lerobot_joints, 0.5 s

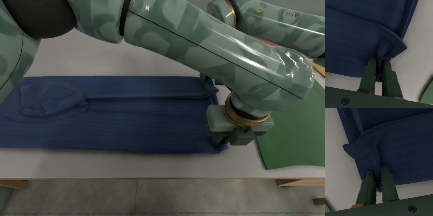R joints 106 30 -86 88 -129 114 21, 595 -142 816, -1 1 -100, 0 100 1, 10. L joints 130 -16 -106 92 134 -81 125, 384 -145 816, 0 0 -100, 0 -100 0, 11. Torso joints 146. Base. Head 0 54. Camera 233 0 1165, 58 0 -81, 0 -100 0
{"right_j1.pos": 106.3, "right_j2.pos": 30.1, "right_j3.pos": -85.6, "right_j4.pos": 88.4, "right_j5.pos": -129.1, "right_j6.pos": 113.6, "right_j7.pos": 20.6, "right_grip.pos": 9, "left_j1.pos": 130.3, "left_j2.pos": -16.4, "left_j3.pos": -105.9, "left_j4.pos": 91.9, "left_j5.pos": 134.3, "left_j6.pos": -81.2, "left_j7.pos": 124.5, "left_grip.pos": 10, "t1.pos": 145.8, "forward.pos": 0.0, "left.pos": 0.0, "turn_left.pos": 0.0, "pan.pos": -0.1, "tilt.pos": 54.3}

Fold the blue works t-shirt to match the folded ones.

{"right_j1.pos": 106.4, "right_j2.pos": 29.9, "right_j3.pos": -86.1, "right_j4.pos": 88.5, "right_j5.pos": -129.6, "right_j6.pos": 113.6, "right_j7.pos": 20.8, "right_grip.pos": 3, "left_j1.pos": 130.3, "left_j2.pos": -16.5, "left_j3.pos": -105.9, "left_j4.pos": 92.0, "left_j5.pos": 134.2, "left_j6.pos": -81.1, "left_j7.pos": 124.7, "left_grip.pos": 4, "t1.pos": 145.4, "forward.pos": -0.1, "left.pos": -0.1, "turn_left.pos": 0.0, "pan.pos": -0.1, "tilt.pos": 54.4}
